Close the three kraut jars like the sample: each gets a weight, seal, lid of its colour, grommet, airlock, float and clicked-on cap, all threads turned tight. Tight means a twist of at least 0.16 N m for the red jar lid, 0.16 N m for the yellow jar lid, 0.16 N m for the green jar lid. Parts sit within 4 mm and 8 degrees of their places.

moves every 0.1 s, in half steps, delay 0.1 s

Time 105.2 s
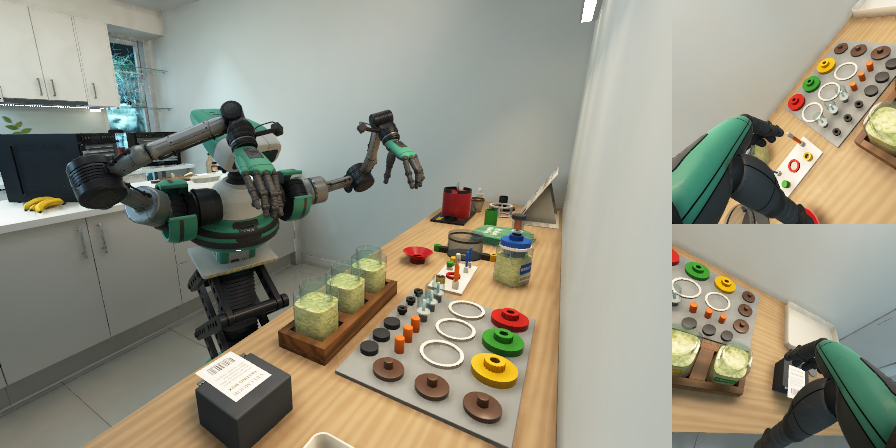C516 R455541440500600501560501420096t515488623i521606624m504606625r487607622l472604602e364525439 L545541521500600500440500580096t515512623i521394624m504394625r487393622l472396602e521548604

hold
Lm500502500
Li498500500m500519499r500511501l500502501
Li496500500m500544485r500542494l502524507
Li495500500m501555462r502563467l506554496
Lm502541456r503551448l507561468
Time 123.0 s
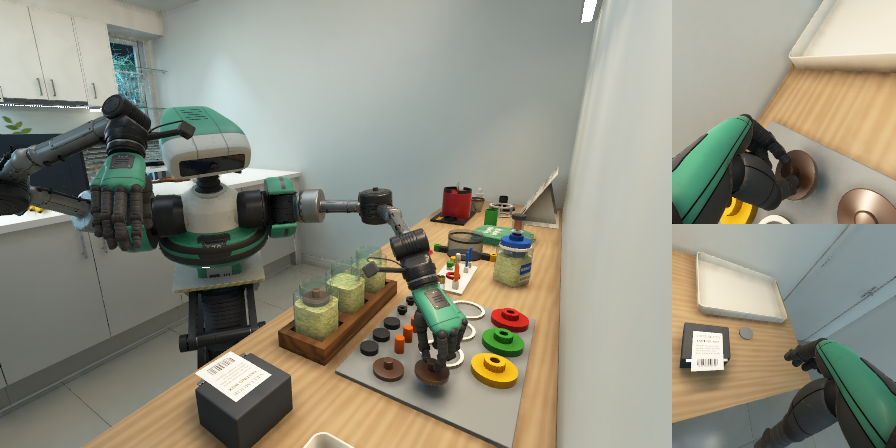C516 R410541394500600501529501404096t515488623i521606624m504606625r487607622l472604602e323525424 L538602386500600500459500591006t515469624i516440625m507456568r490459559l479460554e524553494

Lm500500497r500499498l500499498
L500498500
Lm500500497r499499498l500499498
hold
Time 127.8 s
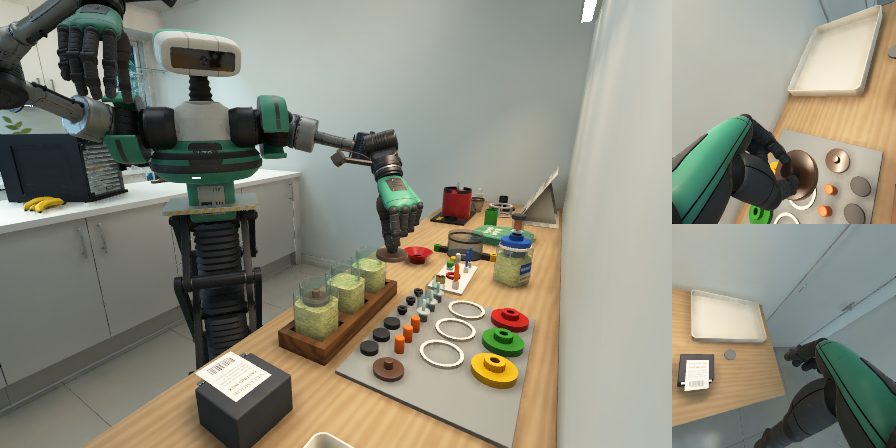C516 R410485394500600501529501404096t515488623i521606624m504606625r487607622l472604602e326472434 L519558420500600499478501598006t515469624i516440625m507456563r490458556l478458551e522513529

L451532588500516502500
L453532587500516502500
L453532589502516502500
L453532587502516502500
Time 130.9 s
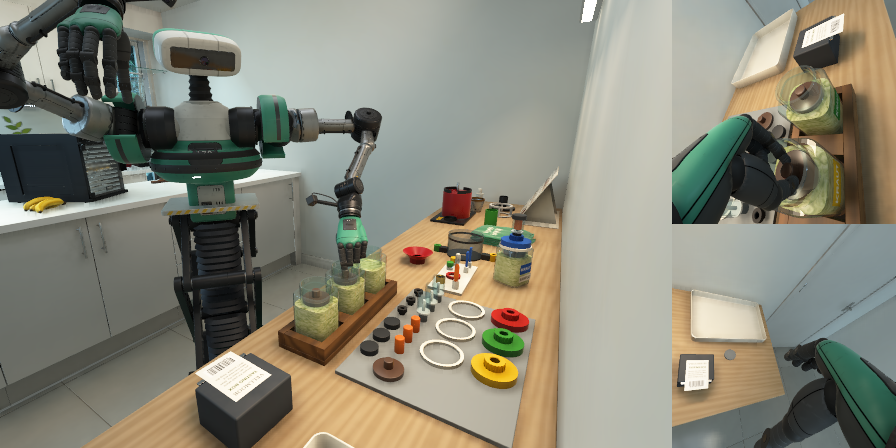C516 R410485394500600501529501404096t515488623i521606624m504606625r487607622l472604602e326472434 L499587456499600499501501600007t515469624i516440625m507456563r490458556l478458551e521497551

Lt500506500
Lt500507500i499494500
Li499493500
Lt500508500i499492500
Lt500509500i499491500
Lt500510501
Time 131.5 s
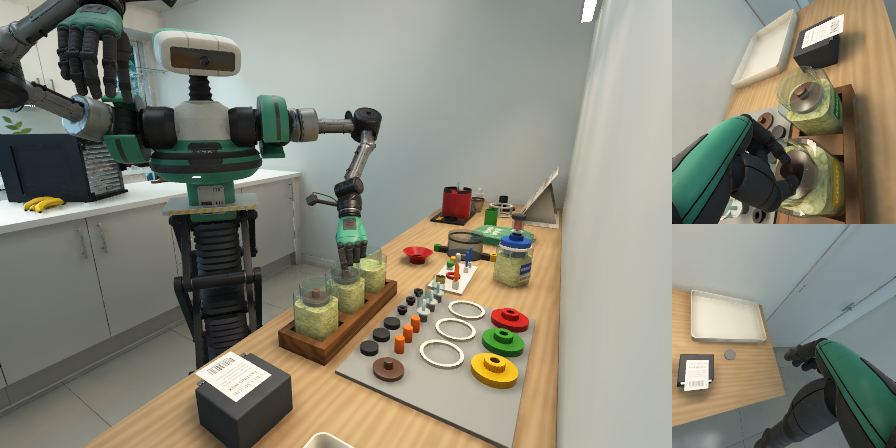C516 R409484394500600501529501404096t515488623i521606624m504606625r487607622l472604602e326472434 L499587456499600499501501600006t515469623i516440624m507456563r490458556l478458551e521496551

Lt501511501i499490501
Lt501511501i499489501
L500502500t501512501i499488502
L500488500i498487502
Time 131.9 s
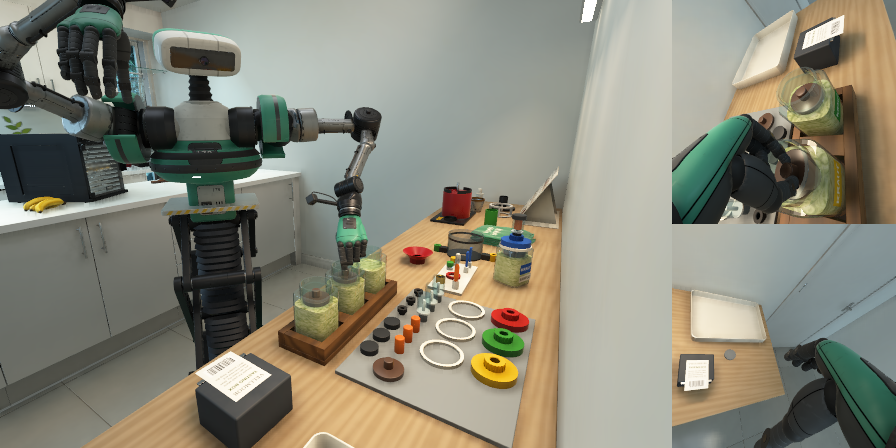C516 R409484394500600501529501404096t515488623i521606624m504606625r487607622l472604602e326472434 L499586456499600499501501600007t515470623i516440624m507456563r490458556l478458551e521496551

L500470500t500513501i498487502
L501440496i498488502
L503424487500498500500t500511501i500488501m500500503r500501502l500501501
L515446456500494500500t500501501i501497500m500500506r501503503l501503503
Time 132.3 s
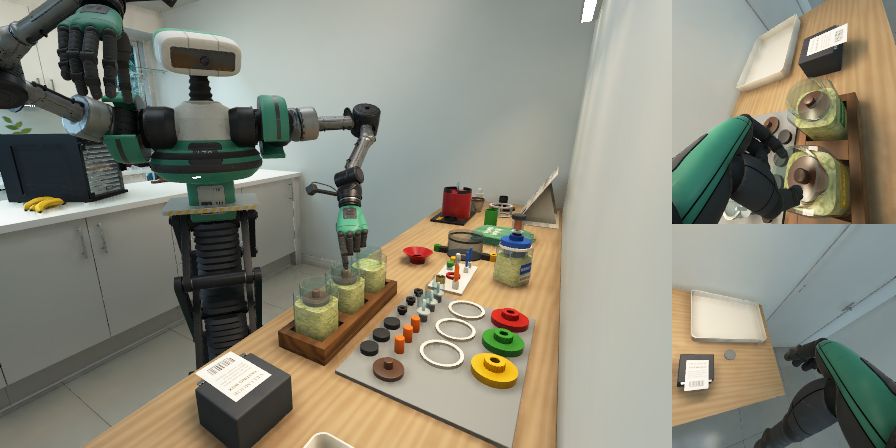C516 R410485394500600501529501404096t515488623i521606624m504606625r487607622l472604602e326472434 L500575454500600499500501600027t515483624i514426626m507456563r490458556l478458551e520491554

L527484423500488500500t500496500i501502499m500500506r500502506l501502505
L534514405500486500500t499493500m499500506r500501504
L535532405500486500500t500495500i500503500m499500506r500500503l500500502
L532546410500486500500r500500502l500500503
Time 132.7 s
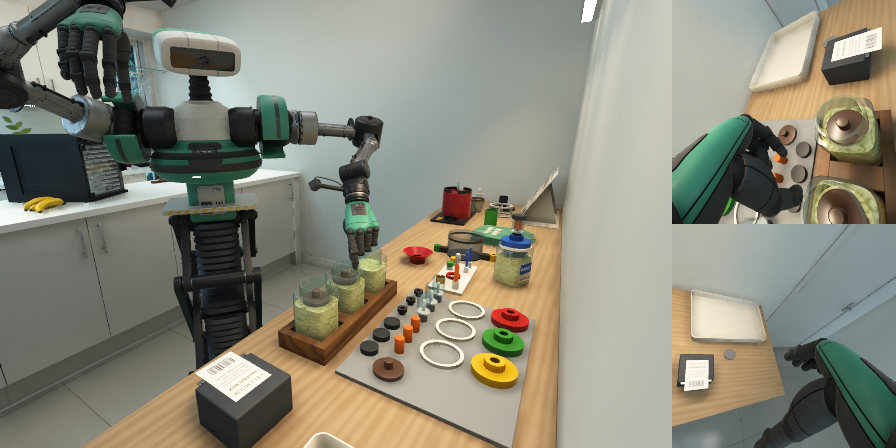C516 R410484394500600501529501404096t515488623i521606624m504606625r487607622l472604602e326472434 L505575439499600500492500600023t515480624i515427625m506457570r490460561l479461556e522502545

L529554414500486498500t500499500r500500502
L528558419500486498500r500500502l500500503
L528560419500486498500r500500502e476558423
L528562419498486498500r500500502
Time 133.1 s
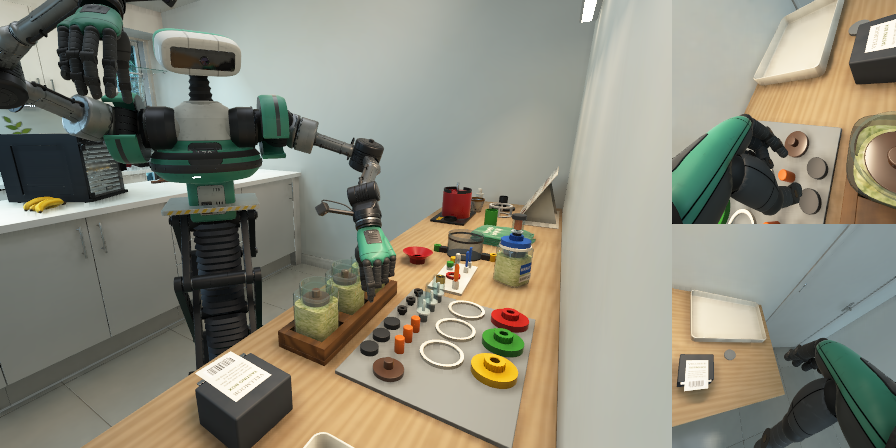C516 R409484394500600501529501404096t515488623i521606624m504606625r487607622l472604602e326472434 L512588419499600501481499598021t515478625i515427626m506457574r490460564l478461559e518523525

L528562419497486496500r500500502l501500501
L527560425500488498500
L525550434500488498500
L517536452
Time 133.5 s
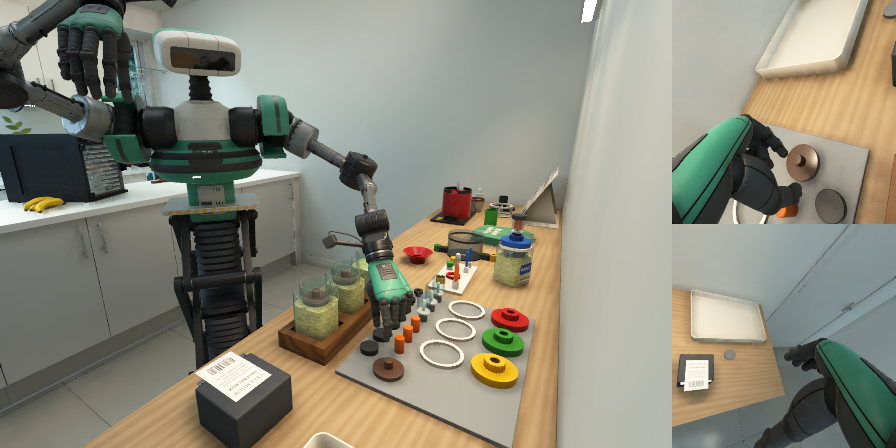C516 R410485394500600501529501404096t515488623i521606624m504606625r487607622l472604602e326472434 L518601402498600501472499596021t515478625i515427626m506457574r490460566l479461560e510531508

L510524469497494496500
L507512486
hold
hold
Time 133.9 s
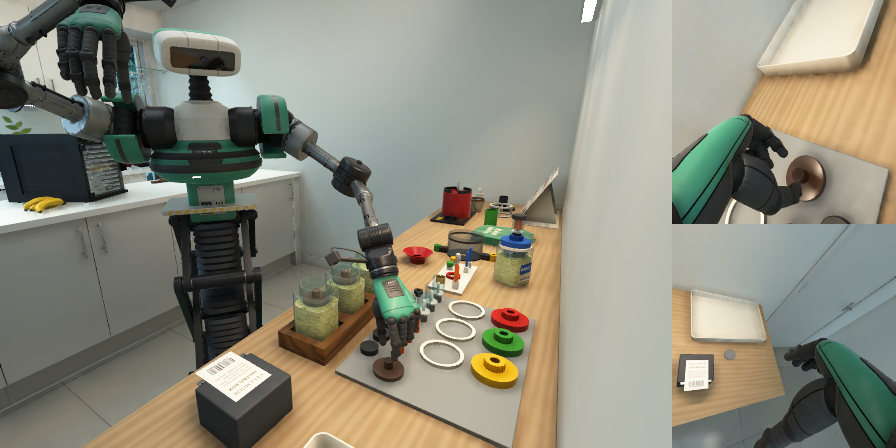C516 R410485394500600501529501404096t515488623i521606624m504606625r487607622l472604602e326472434 L519604398500600500470500595021t515478625i515427626m506457574r490460566l479461560e507533503

hold
L500510502
L499522504
L499526504
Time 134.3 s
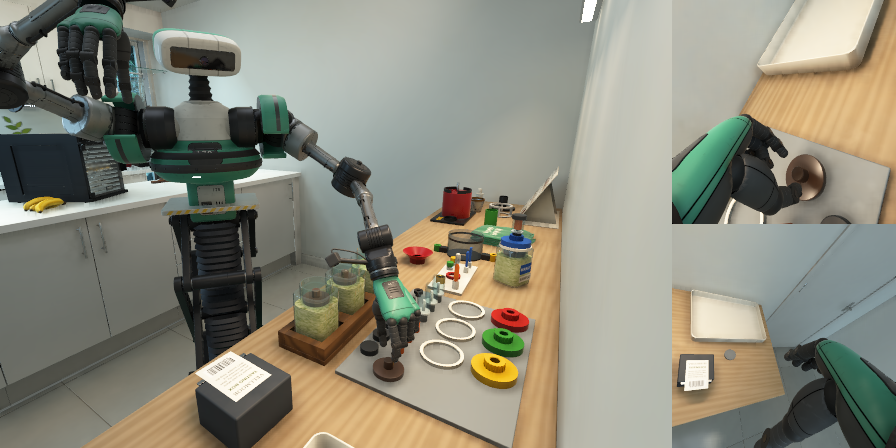C516 R410485394500600501529501404096t515488623i521606624m504606625r487607622l472604602e326472434 L519606399500600500470500595021t515478625i515427626m506457574r490460566l479461560e506534503

L500524502
L500522502
L500518500
L500510500
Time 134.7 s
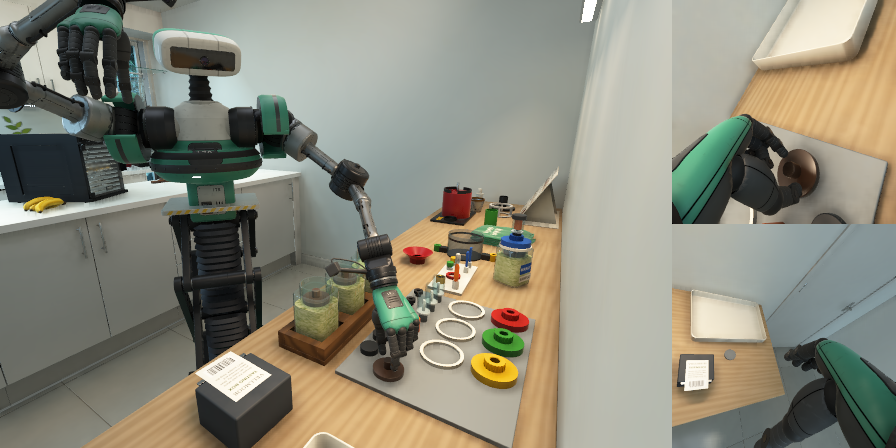C516 R410485394500600501529501404096t515488623i521606624m504606625r487607622l472604602e326472434 L519611399500600500470500595021t515478625i515427626m506457574r490460566l479461560e504536502

hold
hold
Lt500497500i500504500
L500500500t500491500i500509500
Lt500488500i501513500
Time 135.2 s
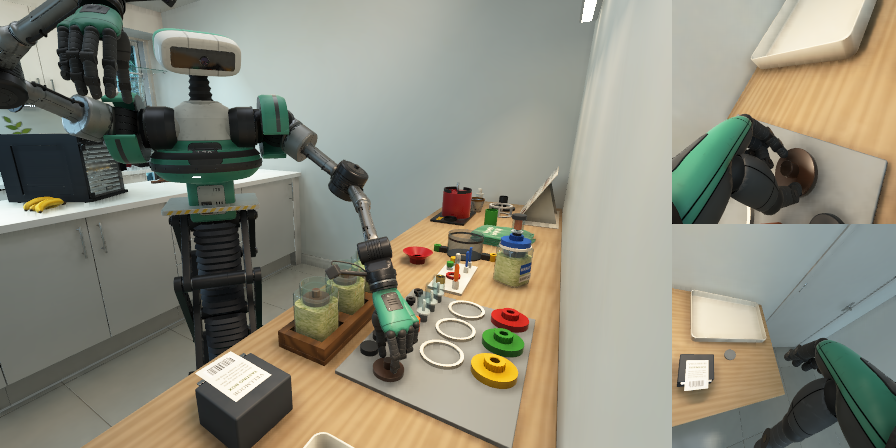C516 R410485394500600501529501404096t515488623i521606624m504606625r487607622l472604602e326472434 L519612399500600500470500595019t515477625i515429626m506457574r490460566l479461560e504536502

hold
Lt500495498i500506498r500500499l500500499
Lt501492497i501509496m500500497r500500497l500500498
Lt501487495i502513495l501500497
